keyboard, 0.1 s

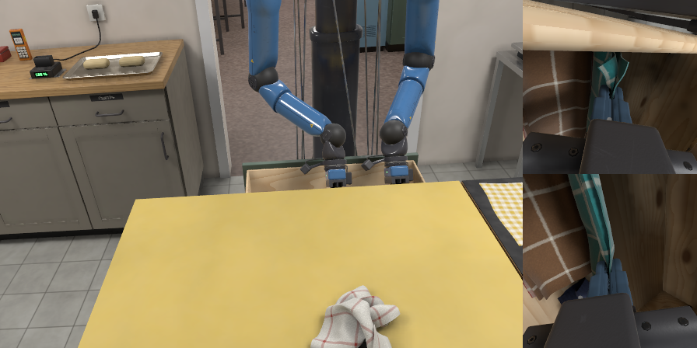R 163 854 1102, -1 83 -56, 0 -56 -83, 6. L 341 857 1105, 0 83 -56, 0 -56 -83, 4. Base. Camera 1547, -4 54 84, 100 7 0

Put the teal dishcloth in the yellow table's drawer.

R> f4 w5 i2 L> f4 w5 i2 x4
